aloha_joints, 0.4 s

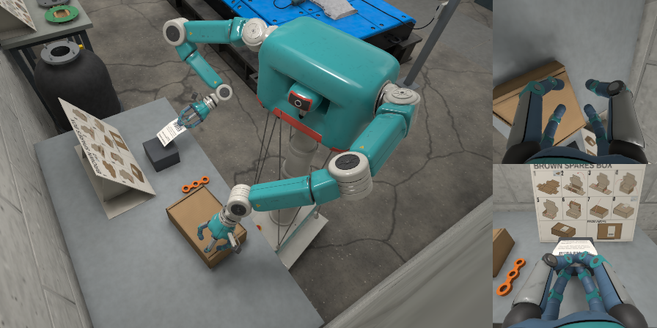R joints 50 76 -116 139 -37 -96 -95, 348 -388 1006, 92 -24 -33, -40 -62 -67, 0, tips 0 -7 122, 7 0 123, 0 6 124, -7 0 123. L joints 90 25 -102 64 88 -42 -96, 626 62 1017, 41 -18 -89, 87 38 32, 46, tips 0 30 123, 30 0 123, 0 -30 123, -30 0 123. Torso joints 586. Base. Camera 874 370 1953, -47 -37 -80, -66 75 5
[1.576, 0.441, -1.789, 1.118, 1.538, -0.741, -1.684, 0.37, 0.000, 0.030, 0.123, 0.030, 0.000, 0.123, 0.000, -0.030, 0.123, -0.030, 0.000, 0.123, 0.865, 1.319, -2.032, 2.419, -0.649, -1.680, -1.656, 0.00, 0.000, -0.007, 0.122, 0.007, 0.000, 0.123, 0.000, 0.006, 0.124, -0.007, 0.000, 0.123, 0.586, 0.000, 0.000, 0.000]

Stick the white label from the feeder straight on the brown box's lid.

[1.575, 0.441, -1.788, 1.118, 1.539, -0.741, -1.685, 0.37, 0.000, 0.030, 0.123, 0.030, 0.000, 0.123, 0.000, -0.029, 0.123, -0.030, 0.000, 0.123, 0.864, 1.317, -2.031, 2.416, -0.650, -1.680, -1.656, 0.00, 0.000, -0.003, 0.120, -0.004, 0.001, 0.117, 0.000, -0.008, 0.115, 0.004, 0.000, 0.116, 0.586, 0.000, 0.000, 0.000]
